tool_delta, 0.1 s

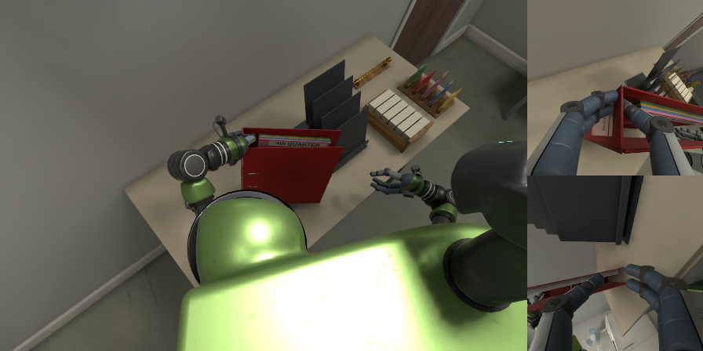R 443 1031 542, -82 42 39, 38 91 -18, 30, tips 0 -24 146, 12 23 147, -12 23 147. L -19 809 546, 22 65 73, 94 -33 1, 0, tips 0 7 144, 12 -4 145, -12 -10 147. Base. Camera 1922, 5 88 47, 100 -5 0

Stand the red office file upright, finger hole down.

R500500500500500500499t500500500i500500500m500500500 L492500489498504500501t500471479i500519489m500529484 B500500500
